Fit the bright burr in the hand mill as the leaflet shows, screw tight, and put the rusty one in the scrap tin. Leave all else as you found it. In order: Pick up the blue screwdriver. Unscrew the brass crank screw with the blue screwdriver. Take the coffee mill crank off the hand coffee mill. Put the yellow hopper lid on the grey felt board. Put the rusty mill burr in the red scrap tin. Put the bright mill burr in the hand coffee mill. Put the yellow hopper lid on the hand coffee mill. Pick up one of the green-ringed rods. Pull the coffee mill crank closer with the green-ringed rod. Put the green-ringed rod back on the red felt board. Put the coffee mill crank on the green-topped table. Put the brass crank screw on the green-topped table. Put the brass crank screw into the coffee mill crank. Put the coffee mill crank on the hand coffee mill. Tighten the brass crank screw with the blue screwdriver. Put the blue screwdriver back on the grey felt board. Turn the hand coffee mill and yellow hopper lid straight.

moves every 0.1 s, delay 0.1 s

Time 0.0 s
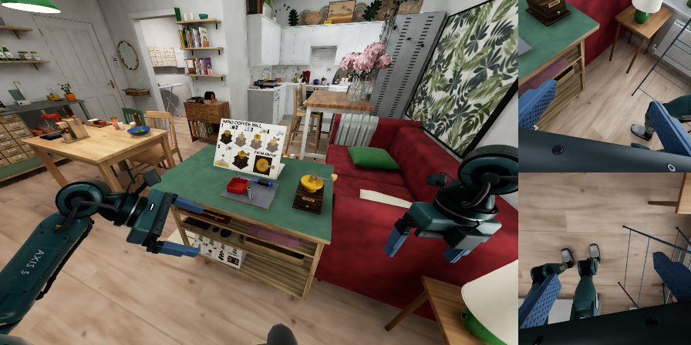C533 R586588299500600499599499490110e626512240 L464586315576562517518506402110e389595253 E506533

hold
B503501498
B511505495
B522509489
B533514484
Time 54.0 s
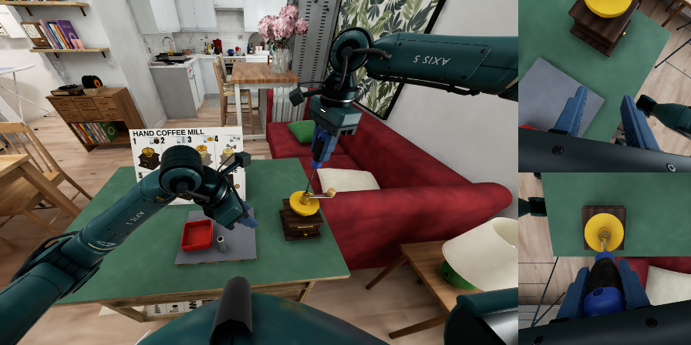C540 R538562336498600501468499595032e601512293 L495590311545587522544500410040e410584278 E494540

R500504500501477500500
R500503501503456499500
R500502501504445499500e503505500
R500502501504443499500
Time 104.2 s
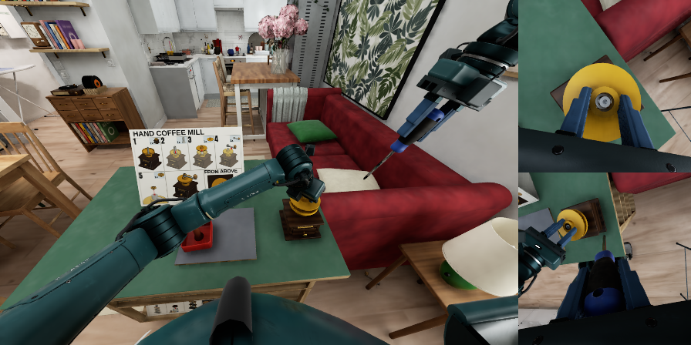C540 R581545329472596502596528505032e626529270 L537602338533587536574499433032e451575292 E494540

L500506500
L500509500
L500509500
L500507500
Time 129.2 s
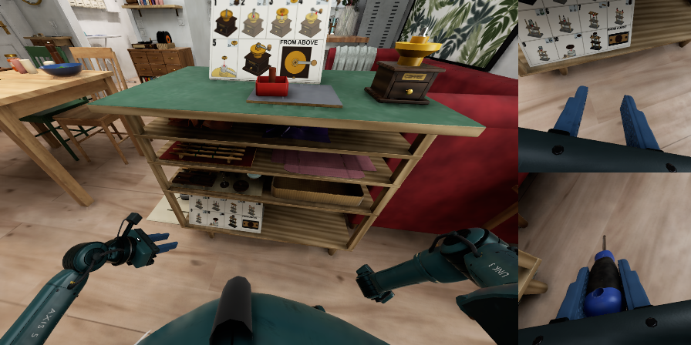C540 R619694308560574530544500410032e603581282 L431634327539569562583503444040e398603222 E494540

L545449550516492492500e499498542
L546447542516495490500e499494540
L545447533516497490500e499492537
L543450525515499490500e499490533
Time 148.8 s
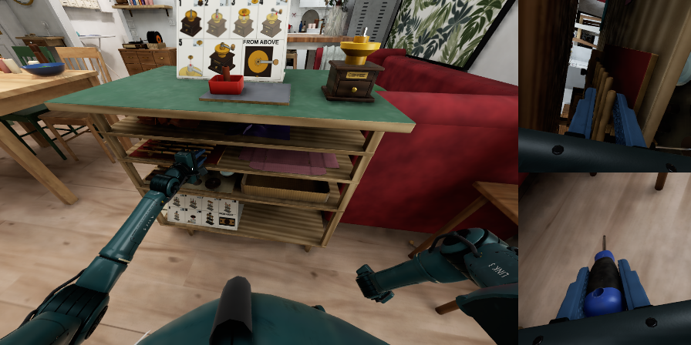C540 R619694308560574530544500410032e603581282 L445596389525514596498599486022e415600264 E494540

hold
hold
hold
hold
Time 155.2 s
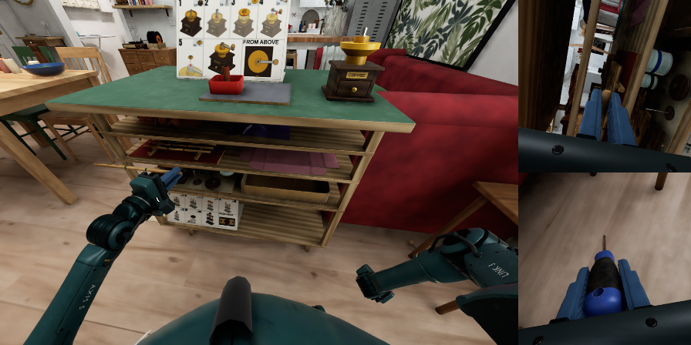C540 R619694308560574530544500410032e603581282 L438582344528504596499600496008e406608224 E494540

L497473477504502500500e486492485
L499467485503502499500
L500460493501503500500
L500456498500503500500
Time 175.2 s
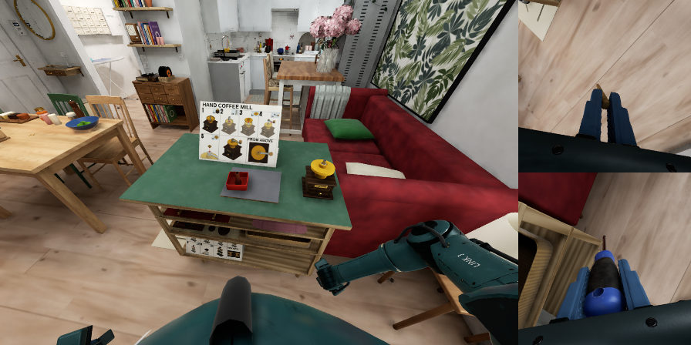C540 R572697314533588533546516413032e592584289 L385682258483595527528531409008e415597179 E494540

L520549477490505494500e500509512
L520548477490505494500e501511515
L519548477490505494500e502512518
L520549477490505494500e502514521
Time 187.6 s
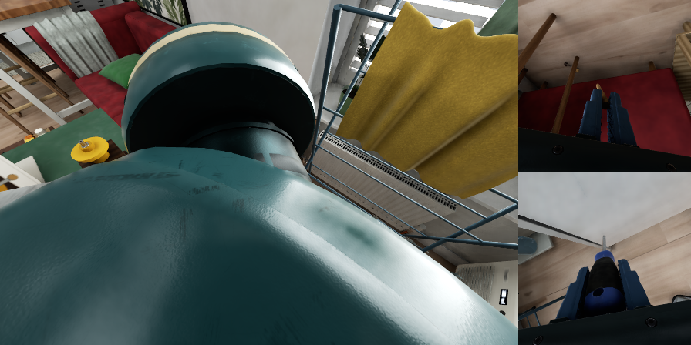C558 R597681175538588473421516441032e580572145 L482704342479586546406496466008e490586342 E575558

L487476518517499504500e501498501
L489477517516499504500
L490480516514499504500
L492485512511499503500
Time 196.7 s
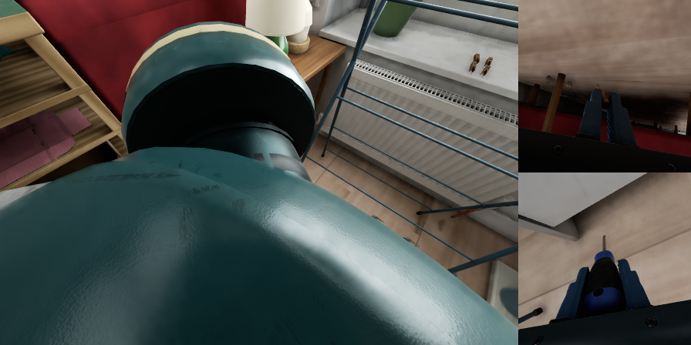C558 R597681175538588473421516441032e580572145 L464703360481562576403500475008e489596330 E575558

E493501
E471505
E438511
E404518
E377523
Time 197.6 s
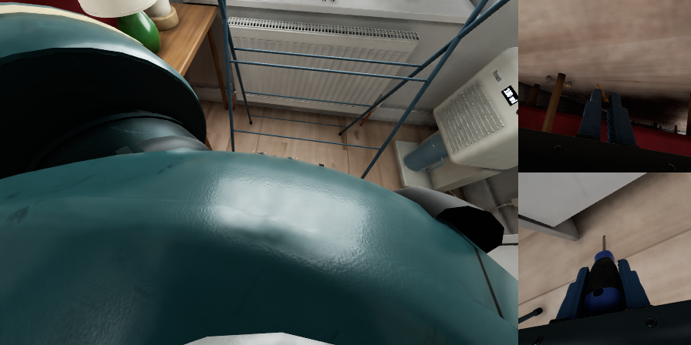C566 R608679254547588505479516403032e615570220 L387700308435562545443500418008e426593301 E534566

E438512
hold
hold
hold
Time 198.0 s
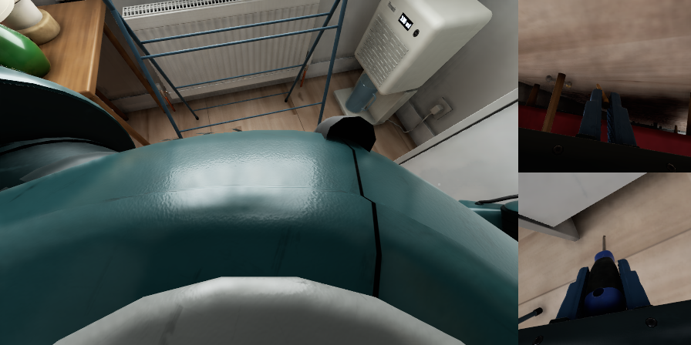C569 R598678284544588517506516401032e614569253 L371699275426562526467500405008e410592279 E518569

hold
hold
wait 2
B499503501
B498508503
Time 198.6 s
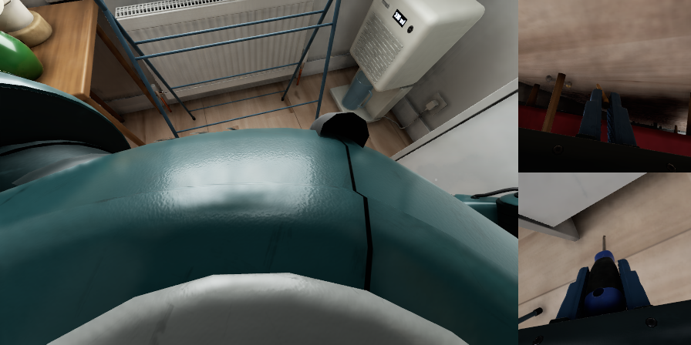C569 R598678285543588517507516402032e614569254 L370699274425562525468500405008e409592278 E518569

B497514505
B496520507
B495526509
B495530510
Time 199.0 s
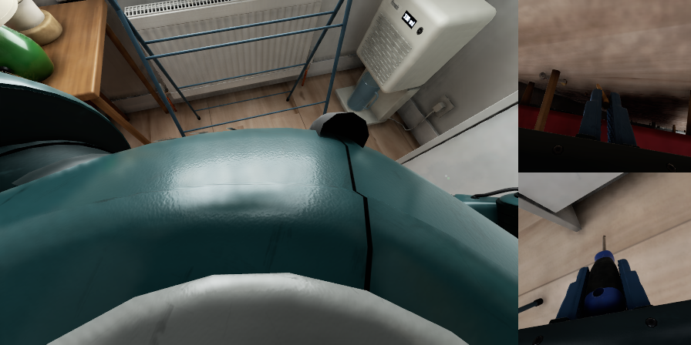C569 R598678285544588517507516402032e614569254 L370699274425562525468500405008e409592278 E518569

B494533511
B493535512
B493536512
B493536512
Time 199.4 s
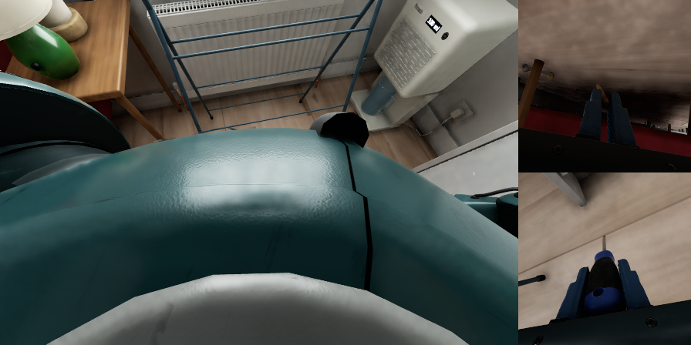C569 R598678285544588517507516402032e614569254 L370699274426562525468500405008e409592278 E518569

B494534512
B494532511
B495528509
B495523508
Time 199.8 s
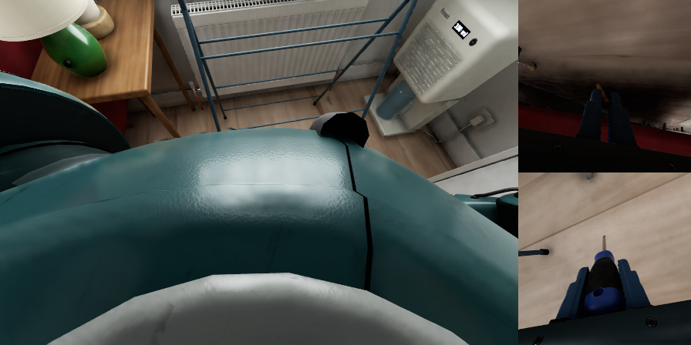C569 R598678284544588517507516402032e614569254 L371699274426562525468500405008e409592279 E518569

B496518506
B498512504
B499506502
hold
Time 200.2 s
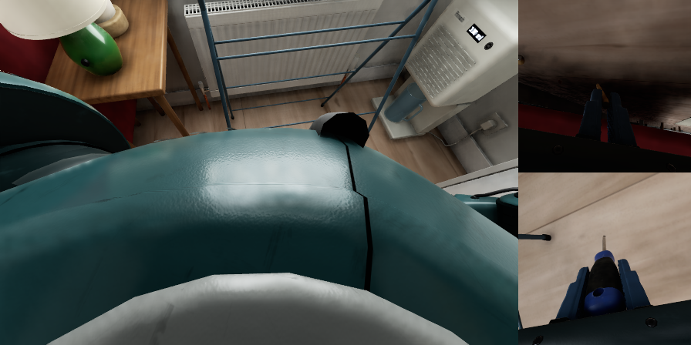C569 R598678284544588517507516402032e614569254 L370699274426562525468500405008e409592278 E518569

hold
hold
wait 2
B500506502
B500515504
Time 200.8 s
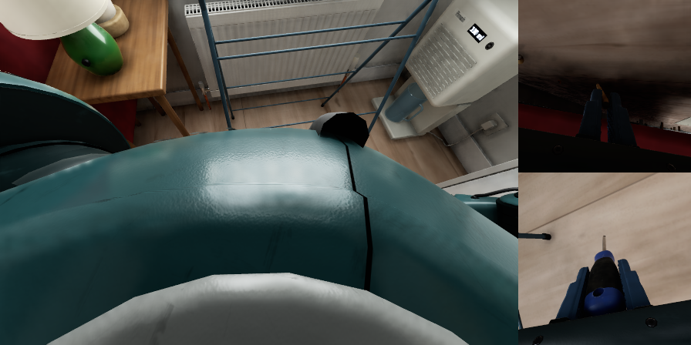C569 R598678285544588517507516402032e613569254 L370699274425562525468500405008e409592279 E518569

B500523506
B500527507
B500528508
B500524507
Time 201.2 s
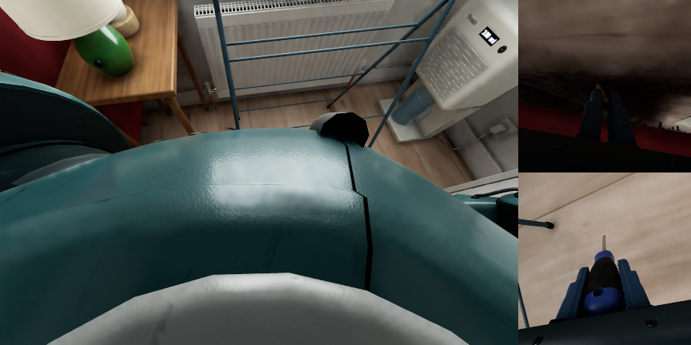C569 R598678285544588517507516402032e612569255 L370699274425562525468500405008e408592279 E518569

B500517505
hold
hold
hold
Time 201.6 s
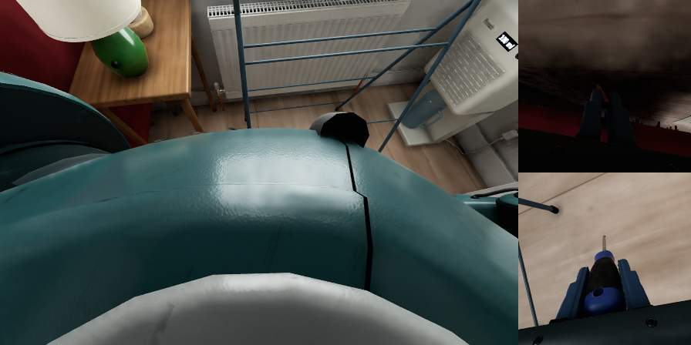C569 R598677284544588517507516402032e614569254 L370699274426562525468500405008e409592278 E518569

hold
hold
hold
L500500505
L500501511501501500500
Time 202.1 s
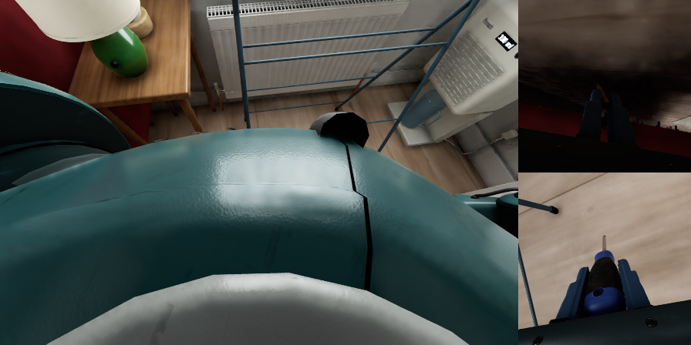C569 R598678285544588517507516402032e614569254 L370699274425562525468500405008e409592279 E518569

L500502520503502500500
L501503526504503500500
L501503532504503501500
L501504534504504501500
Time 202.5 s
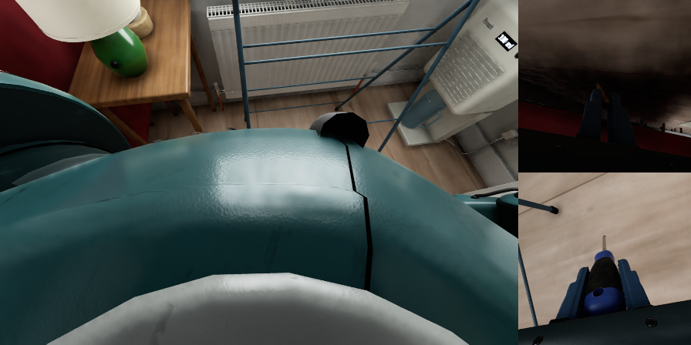C569 R598678284544588517507516402032e614569254 L370700283426560530465504406008e411593280 E518569

L501504534504504500500
L501503534504504500500
L501503534504503500500
L500504534504503500500
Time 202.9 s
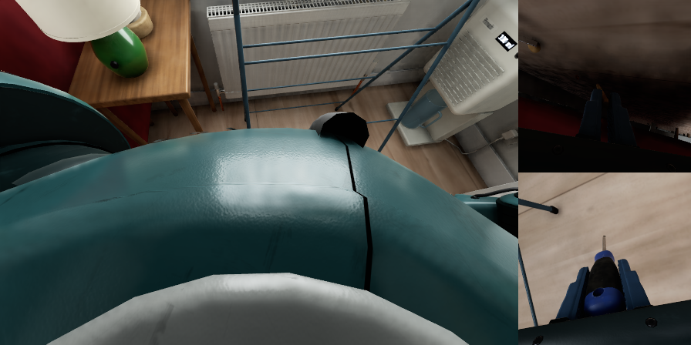C569 R598678284544588517507516402032e614569254 L371701298428558537460509409008e416595281 E518569

L501504532504503500500
L501503529504504500500
L500502522503503500500
L500501514
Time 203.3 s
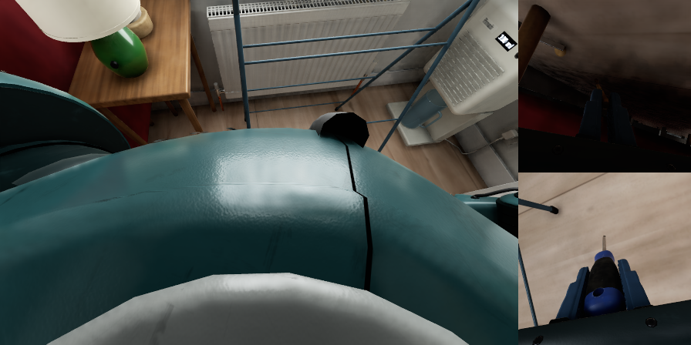C569 R598678285544588517507516402032e614569254 L371703311430556544456514411008e423599277 E518569

L501501507501501500500
hold
L500500500
hold
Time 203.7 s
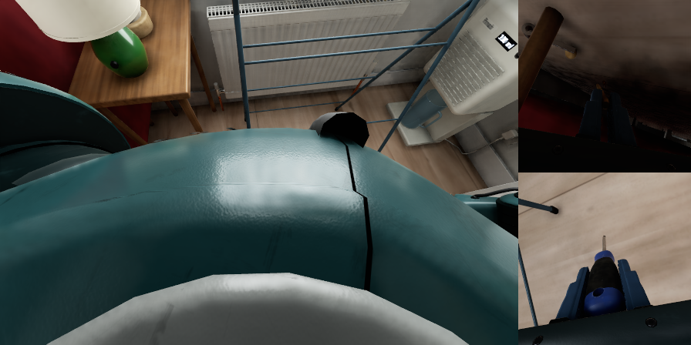C569 R598678285544588517507516402032e614569254 L371703314430555545455515412008e426601275 E518569

hold
L498499501
L496499503
L495499504499499499500
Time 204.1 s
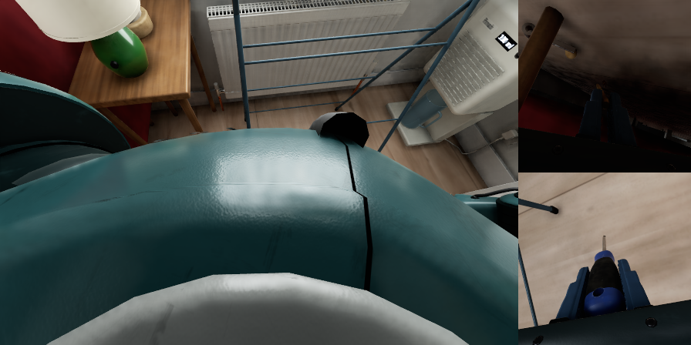C569 R598678284544588517507516402032e614569254 L370703314430555545455515412008e426601275 E518569

L496500503
L495499504499500499500
L497500502
L495498504500500499500
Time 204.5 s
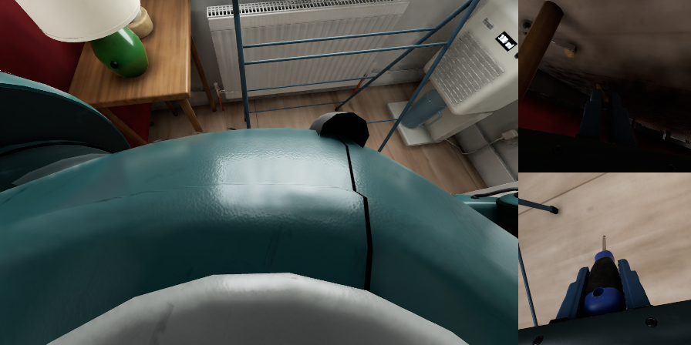C569 R598678284544588517507516402032e614569254 L369703316431557544456514412008e424600276 E518569

L495499503
L495499504499500499500
L496500502
L495499504500500499500
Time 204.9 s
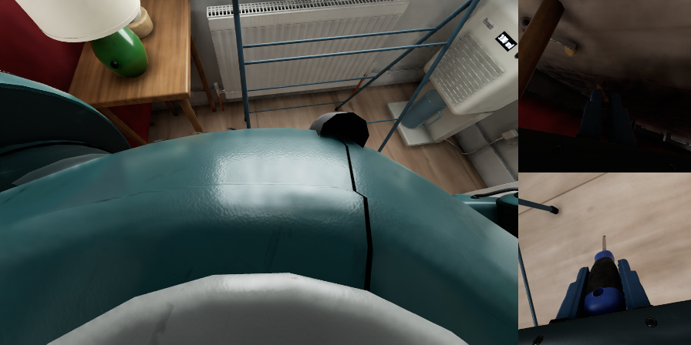C569 R598678284544588517507516402032e614569254 L367702317431558544456514411008e423599277 E518569

L497500503500499498500
L497499505501498498500
L497498506502497498500
L498499504503497497500
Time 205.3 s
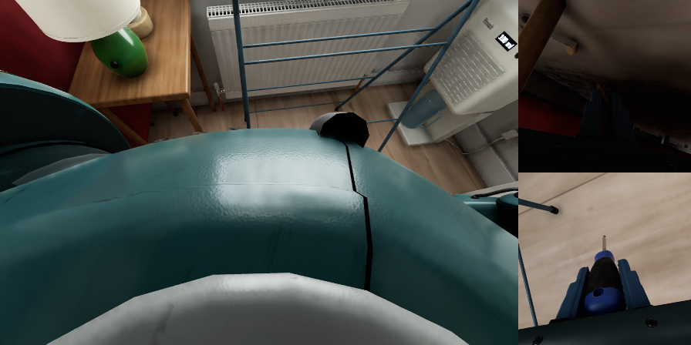C569 R598678285544588517507516402032e614569254 L365702319432560543458516411008e423599277 E518569

L498498505503497497500
L498498505503497498500
L499498506503497498500
L499499505502497497500
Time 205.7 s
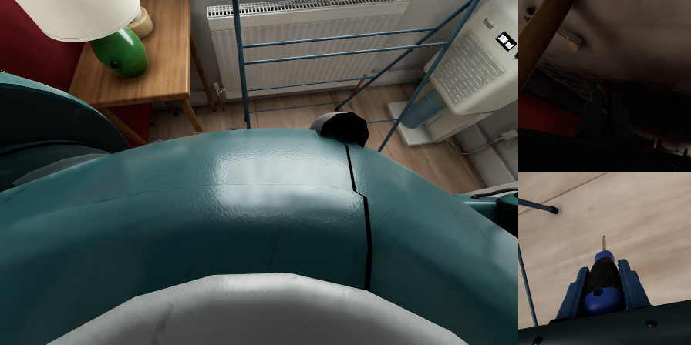C569 R598678285544588517507516402032e614569254 L364701321432560542463522410008e422598279 E518569

L498498506503497497500
L498498505503496498500
L499498505503496498500
L499498506503497497500
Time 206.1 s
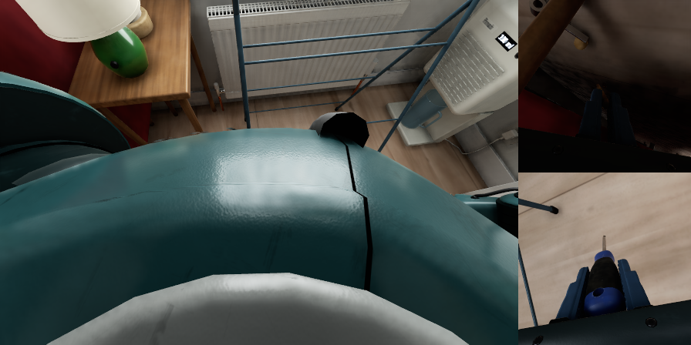C569 R598678285544588517507516402032e614569254 L364700323432561541468526409008e421597281 E518569

L498498506503497497500
L499499505502497498500
L499498505502497498500
L499499504503497497500
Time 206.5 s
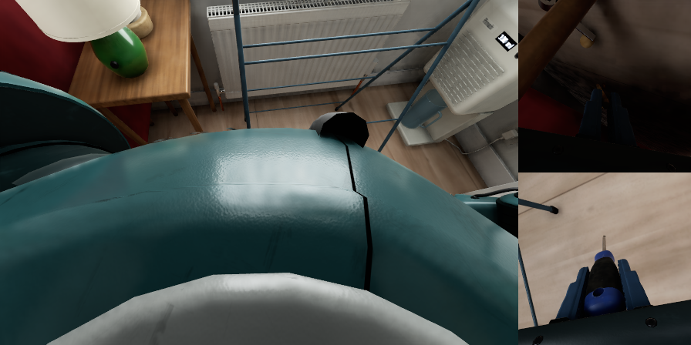C569 R598678285544588517507516402032e614569254 L363700325433562540474531409008e420596283 E518569

L497498505503497497500
L498498505503497498500
L498498506503497498500
L499499506503497497500
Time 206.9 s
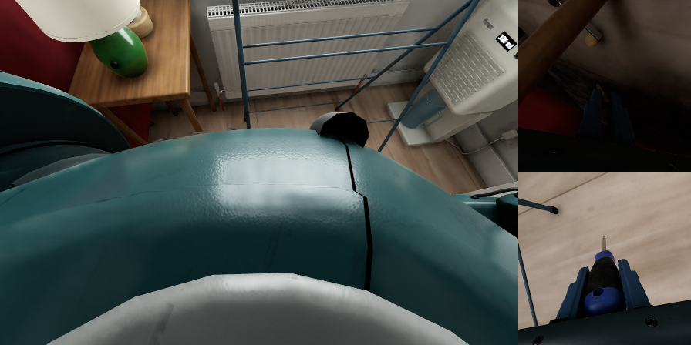C569 R598678285544588517507516402032e614569254 L362699328434563540479536409008e420596283 E518569

L499498505503497497500
L499498505502497498500
hold
hold
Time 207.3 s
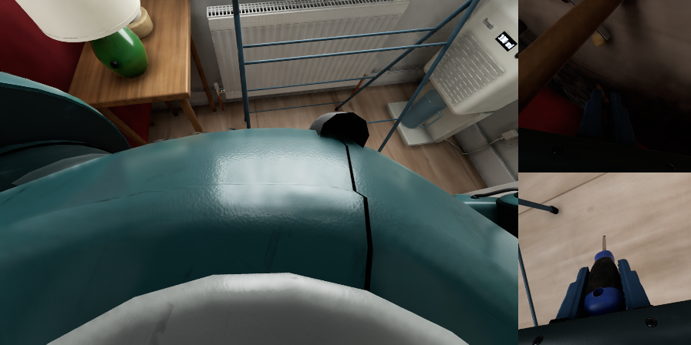C569 R598678285544588517507516402032e614569254 L362698330434564539484540410008e420595284 E518569

hold
hold
L500500500502498499500
L499500500503496498500
L499500500503496498500
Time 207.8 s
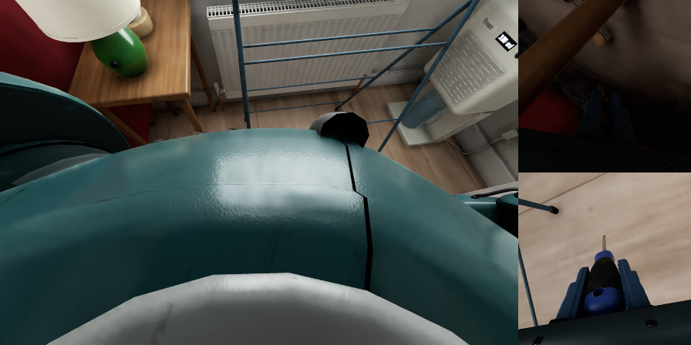C569 R598678285544588517507516402032e614569254 L362698330434564539486541410008e420596284 E518569

L500500499501497499500
L501500499500498500500
L500500499500498500500
L500500498499498500500
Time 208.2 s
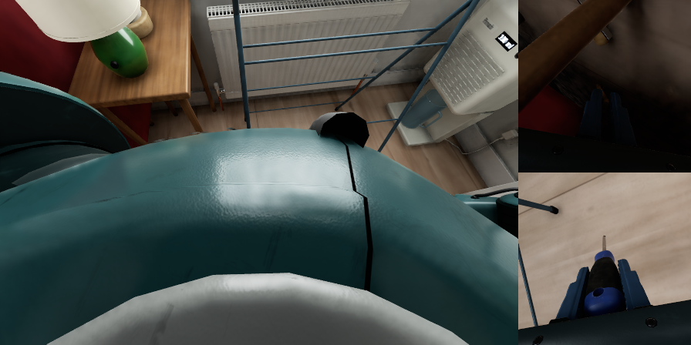C569 R598678285544588517507516402032e614569254 L362698329433564538491543410008e420595284 E518569

L500500498499498501500
L500500498499498501500
L500501497499498500500
L500500499499498500500
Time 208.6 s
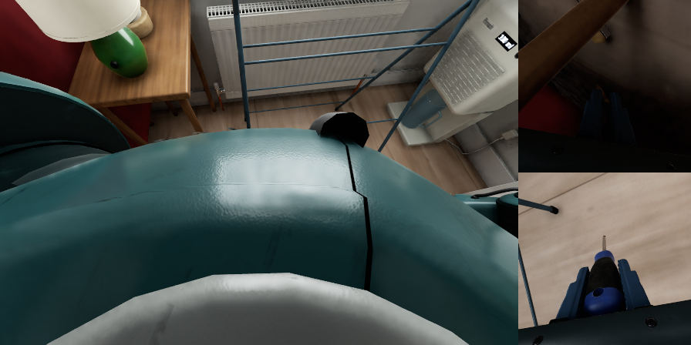C569 R598678284544588517507516402032e614569254 L362698328432564535493541409008e421596284 E518569

L500500499
L500500498500498501500
L500500498500498501500
L501500498499498500500e498497504
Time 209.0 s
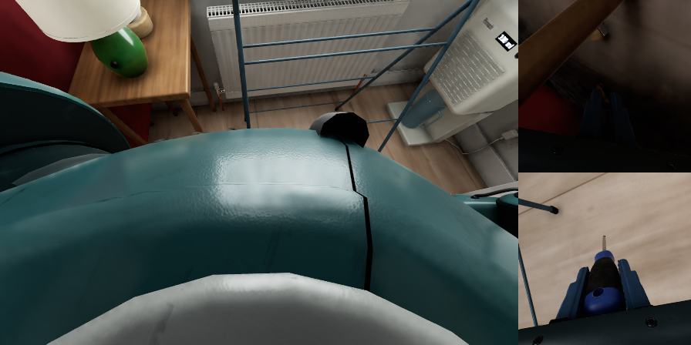C569 R598678285544588517507516402032e614569254 L362698328431564532496541409008e423597283 E518569

Le493495507
hold
hold
hold
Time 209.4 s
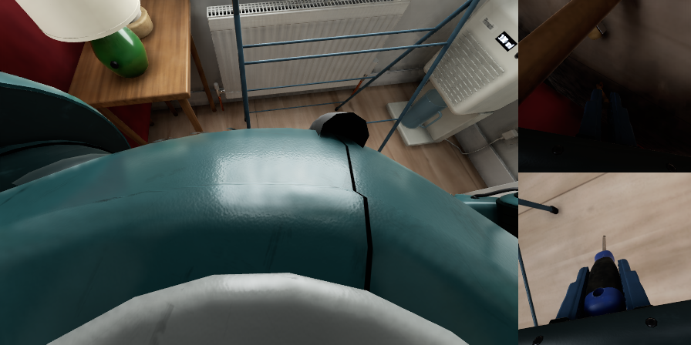C569 R598678284544588517507516402032e614569254 L362698327430564531497540409008e421595285 E518569

hold
L501500499499500500500
L503501499
L504501499498499501500
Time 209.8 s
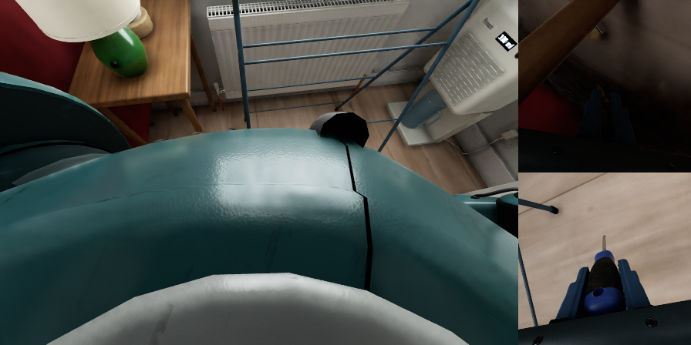C569 R598678284544588517507516402032e614569254 L362698327430565530497539408008e420595286 E518569

L506502499497498501500
L505500499497498501500
L505500498498498500500
L503500499499497500500
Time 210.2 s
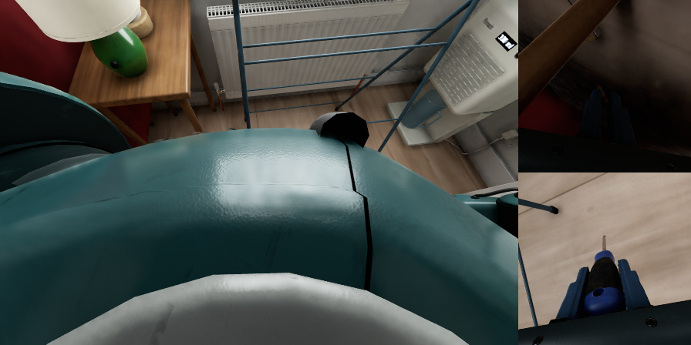C569 R598678285544588517507516402032e614569254 L364699327429565527498536407008e421594287 E518569

L504501498499497500500
L504500498499497500500
L504500499499497500500
L503500500499497500500
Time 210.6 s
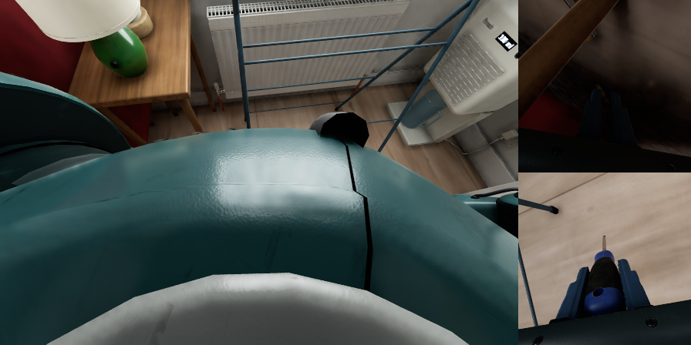C569 R598678285544588517507516402032e614569254 L366699326428565523502535406008e422595288 E518569

L504500499500497500500
L504500498500497500500
L504500499499497500500
L504500499499497500500
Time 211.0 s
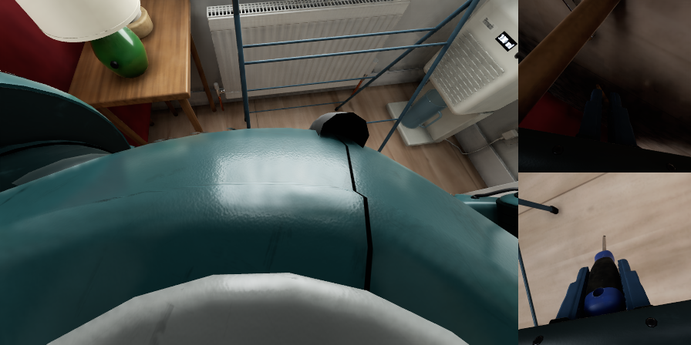C569 R598678285544588517507516402032e614569254 L367699326427565519506534406008e423595288 E518569

L504500499499497500500
L503500498
L502500499499499500500
L500500500500499500500
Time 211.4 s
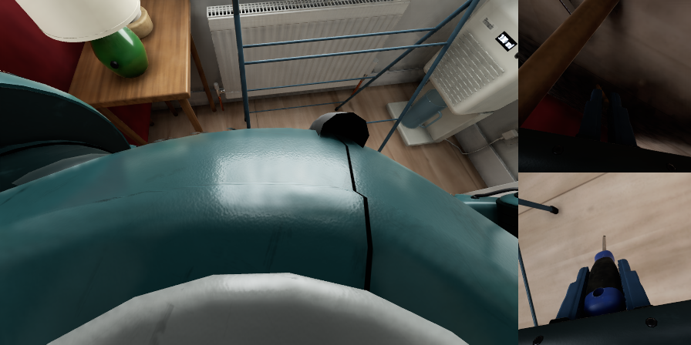C569 R598678284544588517507516402032e614569254 L369699325426566516510533406008e424594289 E518569

hold
hold
hold
L499500498499501501500
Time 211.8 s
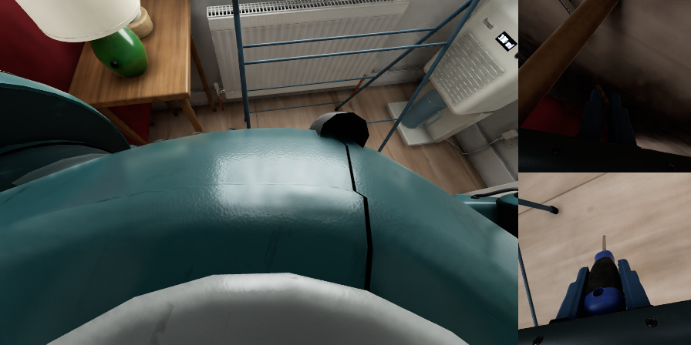C569 R598678285544588517507516402032e614569254 L369699325426566515510533406008e424595288 E518569

L497501497498503501500
L494501495496504501500
L493501495496505501500
L496500495496503501500
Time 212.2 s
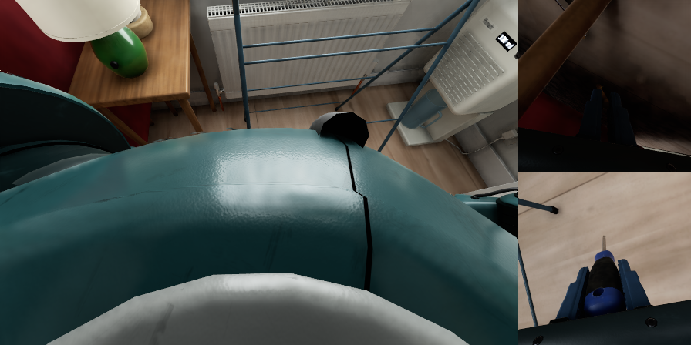C569 R598678285544588517507516402032e614569254 L367699324426565516506530405008e424596287 E518569

L499500496497501500500
L500500497497499500500
L501500497497498500500
L503500496497498500500
